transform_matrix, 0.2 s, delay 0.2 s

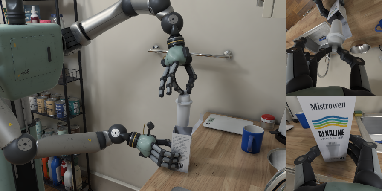R 680 123 52, 95 22 -21, 23 -97 0, 62, tips 0 -41 145, 23 38 147, 0 38 147, -23 38 147. L 698 129 302, 34 -27 -90, 55 84 -4, 10, tips 0 15 145, 23 -78 145, 0 -12 146, -23 -77 145. Camera 977 -658 558, -46 83 -32, 87 49 0
right matrix: 0.206 0.225 0.952 0.680 0.045 -0.974 0.221 0.123 0.977 -0.003 -0.211 0.052; gripper: 0.062; thumb: 0.000 -0.041 0.145; index: 0.023 0.038 0.147; middle: 0.000 0.038 0.147; ring: -0.023 0.038 0.147
left matrix: -0.765 0.546 0.341 0.698 0.476 0.837 -0.270 0.129 -0.433 -0.044 -0.900 0.302; gripper: 0.010; thumb: 0.000 0.015 0.145; index: 0.023 -0.078 0.145; middle: 0.000 -0.012 0.146; ring: -0.023 -0.077 0.145

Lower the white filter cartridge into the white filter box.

right matrix: 0.207 0.225 0.952 0.680 0.045 -0.974 0.220 0.123 0.977 -0.003 -0.211 0.052; gripper: 0.047; thumb: 0.000 -0.036 0.144; index: 0.023 0.036 0.146; middle: 0.000 0.036 0.146; ring: -0.023 0.036 0.146
left matrix: -0.765 0.546 0.342 0.698 0.476 0.837 -0.270 0.128 -0.433 -0.043 -0.900 0.280; gripper: 0.000; thumb: 0.000 0.007 0.142; middle: 0.000 -0.001 0.142
